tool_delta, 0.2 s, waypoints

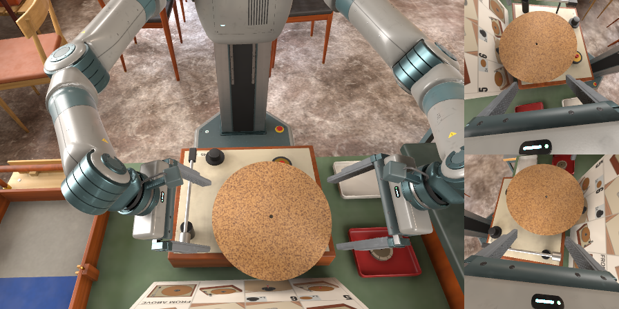R -81 575 272, 47 86 21, 0 24 -97, 128. L 203 575 274, -47 86 21, 0 -24 97, 128. Base. Camera 1514, -3 80 60, 100 4 0

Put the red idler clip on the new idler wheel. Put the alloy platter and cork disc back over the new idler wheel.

R492501525499500500500 L489502530501500499500 B500500500
